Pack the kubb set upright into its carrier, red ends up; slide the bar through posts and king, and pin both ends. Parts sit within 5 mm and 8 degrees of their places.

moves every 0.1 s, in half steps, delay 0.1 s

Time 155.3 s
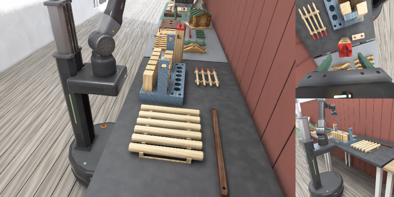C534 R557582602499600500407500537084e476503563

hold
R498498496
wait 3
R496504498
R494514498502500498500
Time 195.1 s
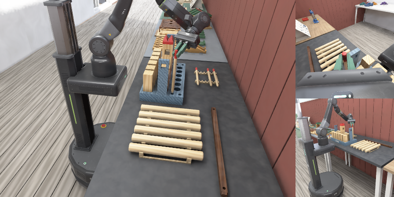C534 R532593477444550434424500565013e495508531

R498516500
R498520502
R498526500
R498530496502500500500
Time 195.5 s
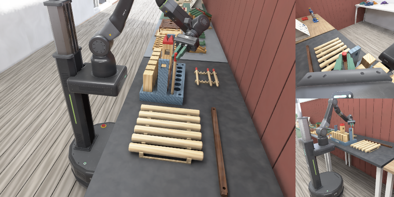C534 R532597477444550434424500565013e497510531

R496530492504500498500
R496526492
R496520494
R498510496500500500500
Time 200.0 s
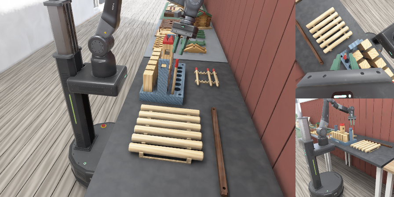C534 R534591479477594475424499565027e471497527

R508502508527500476500
R506502508525500479500
R502502506521500483500
R500502504515500487500
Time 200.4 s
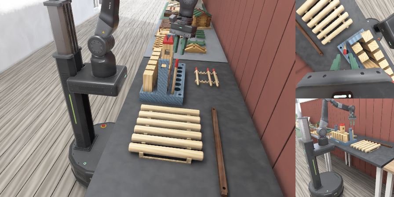C534 R536592481493600495424498565027e467495525

R496504500510500491500
R494504498
R494502498
hold
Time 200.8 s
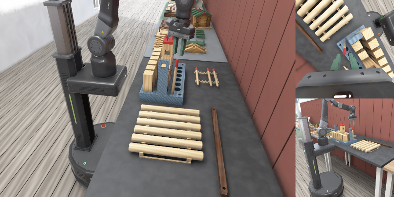C534 R536592480496600498424498565027e465495524

hold
hold
R498508500
R498518500
R498532500
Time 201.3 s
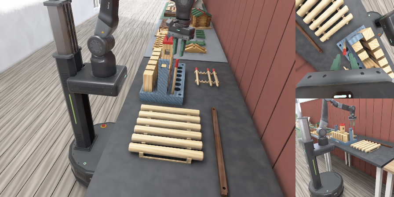C534 R535594480496600497424498565027e466495524

R498542500
R498538500
R498524500
R498510500
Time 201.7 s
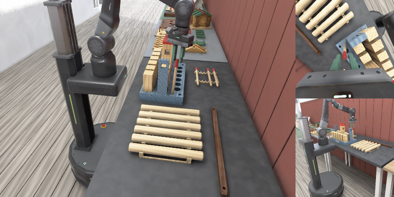C534 R535602480496600497424498565027e469497523

hold
hold
R498500502500502500474
hold
hold
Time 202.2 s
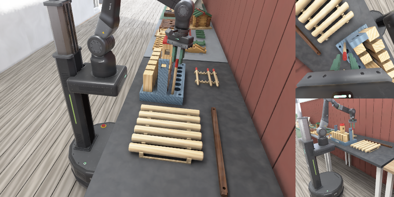C534 R535602480496600497424498565023e470497523

hold
hold
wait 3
R498498498502500498500
R496496494
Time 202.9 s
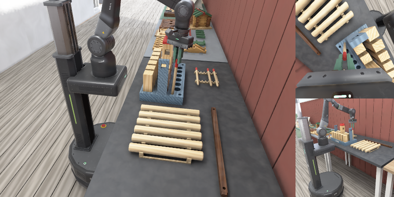C534 R535602480496600498424498565012e470497522

R492496492504500496500
R490496493504500494500
R489496491504500494500
R491496490504498496500
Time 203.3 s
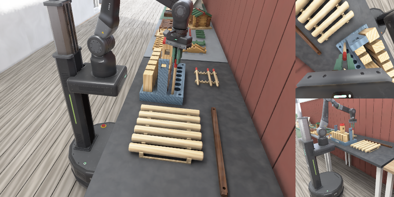C534 R534602478500600501424499565012e468496522

R494498492
R496502496500500498500
R496502498
hold
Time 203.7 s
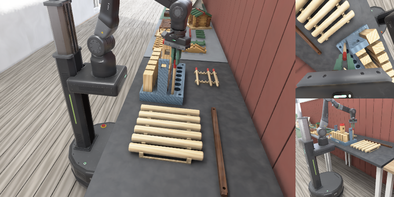C534 R533602477501600503424499565012e467496521

hold
R498500500500500500512
hold
hold
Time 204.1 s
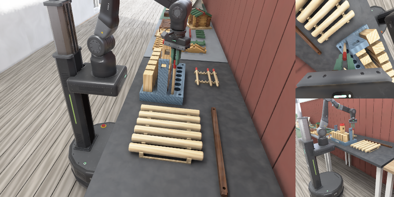C534 R533602477501600503424499565024e467496521

R500498502498500500500
R500496502
R498490502
R498480500
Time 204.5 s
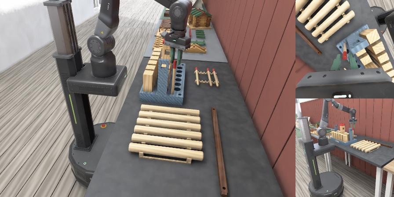C534 R533601477501600502424499565024e467496521

R498466500
R498456500
R498460502
R498472502
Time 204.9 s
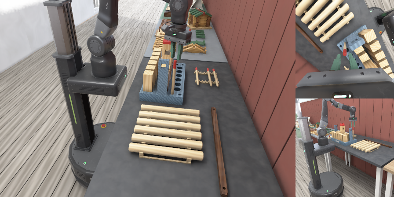C534 R533593477501600502424499565024e463495523

hold
R498496500
hold
hold
R502494506500500500503
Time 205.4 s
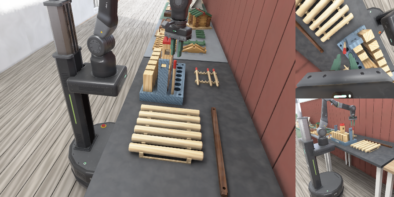C534 R533592477501600502424499565024e463495523

R507490514
R516496533
R525508553
R536524570
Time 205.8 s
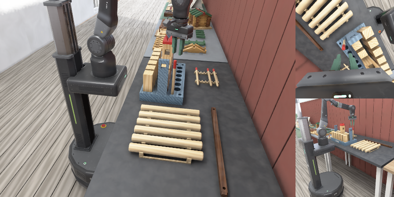C534 R536592483501600502424499565024e463495525

R542536580498498500500
R545546584490492505500
R543548584484486507500
R543552584480484509500
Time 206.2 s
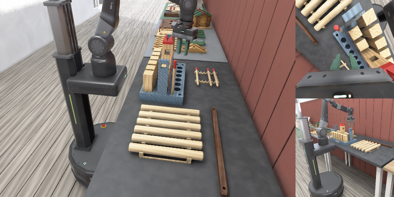C534 R546601501498600495420501561027e471497530

R543552580478482509500
R545552580478482509500
R543548582476482509500
R543546582476480509500
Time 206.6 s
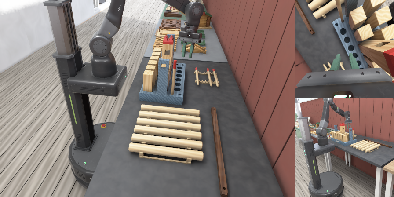C534 R556612518492597478413504549027e485503539

R545542584476480509500
R547538584476480509500
R547536586476480509500
R547534586476480509500
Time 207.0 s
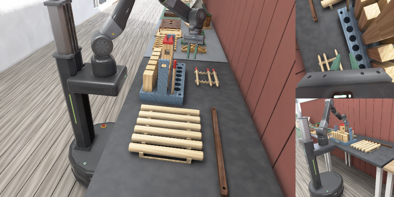C534 R567622539489590457406504533027e499513554

R547534584476480509500
R547538584478482509500
R547542582478484509500
R544548578482484509500
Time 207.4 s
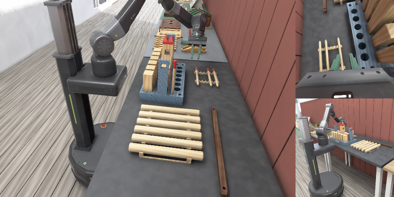C534 R577629555489581443402502521027e510529570

R540554572486486507500
R529556556492492502500
R520554537
R509540520
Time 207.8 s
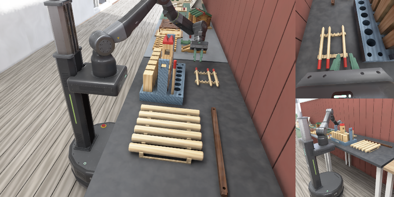C534 R584641568490576436401500515027e518545581

R502528506
R500512500
hold
R498498498
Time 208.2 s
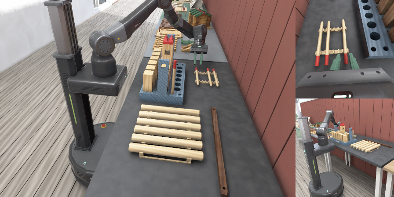C534 R584645569491577437401500515027e519548582

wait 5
R500496498
hold
R498498498
hold
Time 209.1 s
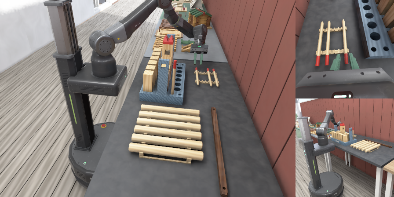C534 R585645569491577437401500515027e519548581

R496504498
R494512496
R494526496
R494538498498502500500
R496542498
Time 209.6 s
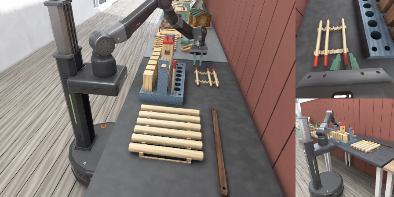C534 R584651568490576436401500515027e520551582

R498532498500500500500
R498518498
hold
R498500498
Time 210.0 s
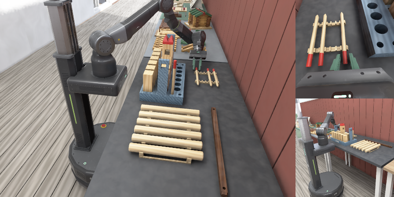C534 R584656568490576436401500515027e521554583

R498498498500500500473
hold
hold
hold
hold
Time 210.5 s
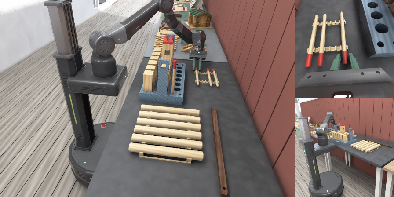C534 R584656568490576436401500515013e521554583

hold
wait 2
R498488498
R498476498
R498458500
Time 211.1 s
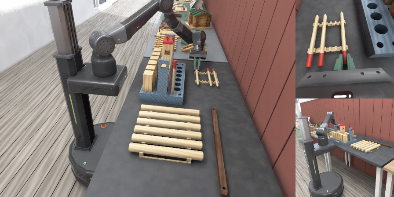C534 R584654568490576436401500515013e521552583

R498440500502500500500
R498420500510500497500
R498406500518500497500
R498404500524500497500
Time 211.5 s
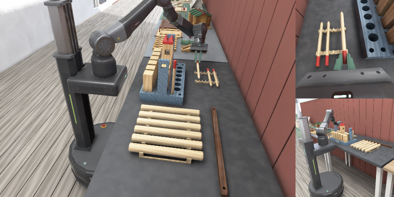C534 R584638569491581442401500515013e516540579

R494412498526502497500
R485422481528502494500
R474430461528500494500
R463438440532500494500
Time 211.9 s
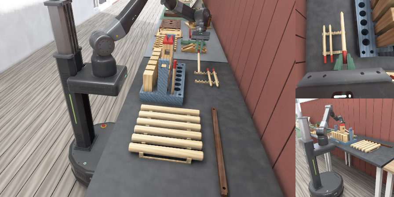C534 R581621565494591459401501516013e506524568

R456444430534500494500
R454450424536502494500
R452454423536502496500
R451458421538500494500
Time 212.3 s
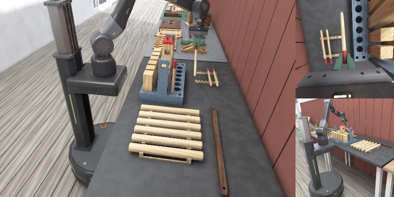C534 R572610549498599485401501516013e492508551

R452460421538500494500
R452460421536500494500
R454462420536500494500
R455462418536502494500
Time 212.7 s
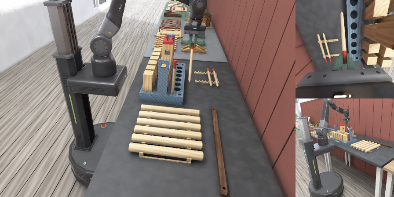C534 R561601530504599516401501517013e479500537

R459462416536502496500
R463462414538500496500
R467462412538500494500
R469462410536500494500
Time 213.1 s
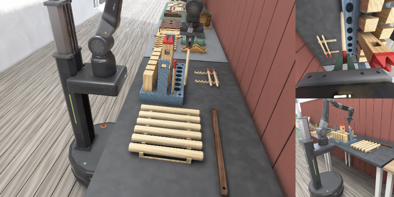C534 R553593511508590542402501518013e474498525

R469464410534500494500
R469468408534500494500
R469470408534500494500
R471478409532500496500
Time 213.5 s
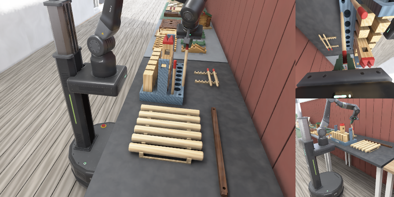C534 R547586491512576564402501518013e475501511

R473488415528500496500
R478504435524500497500
R484518457518500497500
R491524480510500497500
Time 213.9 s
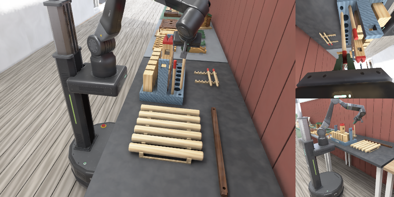C534 R543588478514565575402500518013e479507498

R496520496
R498512502500500500500
hold
hold
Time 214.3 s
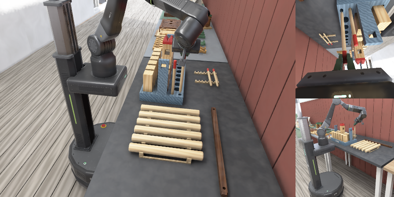C534 R543591478514564576402500518013e481508496

hold
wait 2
R498498506
hold
R498498506
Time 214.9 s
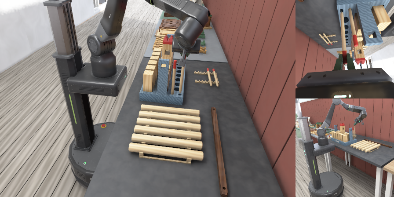C534 R543591478514564575402500518013e481508496

hold
hold
hold
R498504502
R498510502
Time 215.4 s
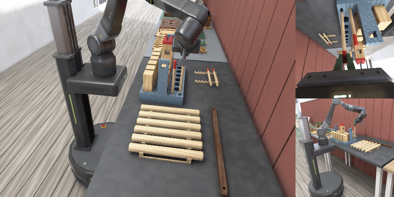C534 R543591478514564575402500518013e481508496

R498514504
R498514504
R498514502500500500500
R498516502
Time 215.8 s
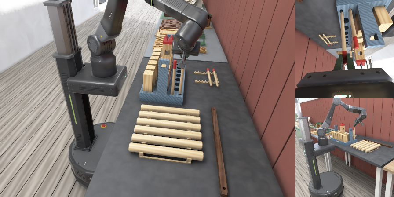C534 R543594478514564576402500518013e482509495

R498520502
R498526502
R498528498502500500500
R496528494
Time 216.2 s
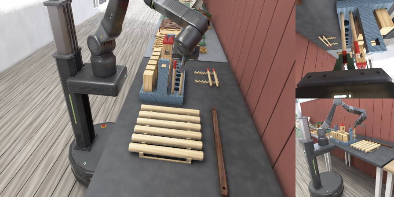C534 R543600478514564576402500518013e484511493

R496524492502500500500
R496518496
hold
R498502500
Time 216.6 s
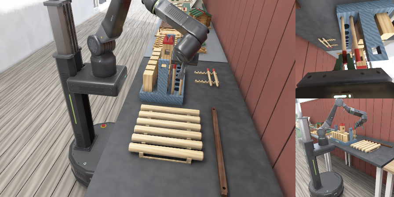C534 R543604477514562577402500518013e485513491

hold
hold
R498500502498500500512
hold
hold
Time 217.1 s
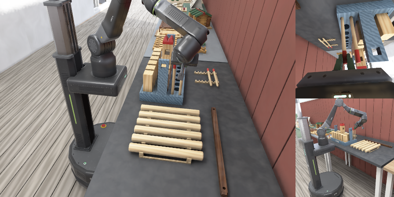C534 R543604477514562577402500518013e486513491

hold
R498500502
hold
hold
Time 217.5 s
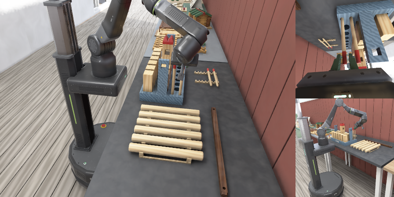C534 R543604477514563577402500518025e486513491

R498492502
R498484502
R498470502
R498458502
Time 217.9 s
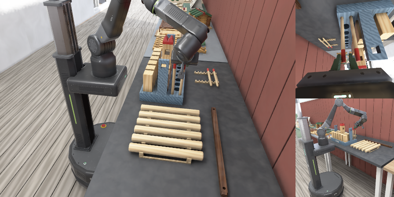C534 R543601477514563577402500518025e484512492

R498452502
R498452504
R498464504
R498478502
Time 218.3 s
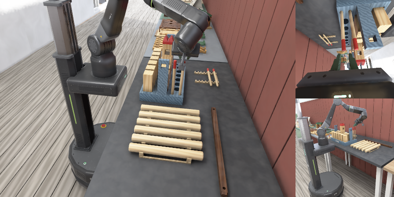C534 R543592477514563577402500518025e481509494

R500490502
hold
hold
hold
R503498510500500500503
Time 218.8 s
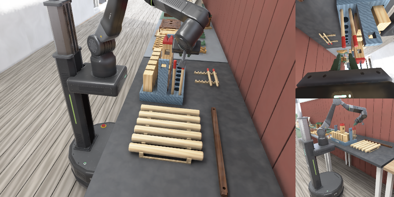C534 R543591477514563577402500518025e481509495

R507500522
R518510537496500500500
R527524551490500501500
R536540566482500503500
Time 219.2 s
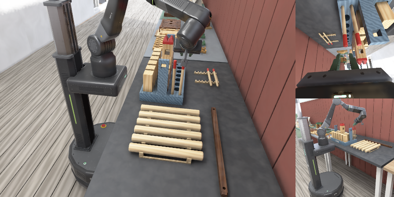C534 R548595485513566574402500518028e483508498

R542550574474500503500
R546556578468500504500
R546560578468500504500
R544562578466500506500
